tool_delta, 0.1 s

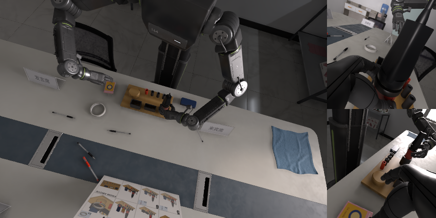R -243 771 499, 5 93 37, 99 -1 -12, 81, tips 13 -10 103, 20 88 105, 5 89 105, -9 34 57, -18 32 52. L 123 820 376, -24 48 84, 96 0 27, 38, tips 13 -12 105, 20 -63 105, 6 -64 105, -8 -36 47, -18 -35 43. Base. Camera 935, 12 91 39, 99 -14 0

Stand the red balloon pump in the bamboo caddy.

R500500501500500500494t500511503i500493502m500495501r500500498l500500498 L500500498500500500487t500501500i500499500m499500500r500501500l500500500
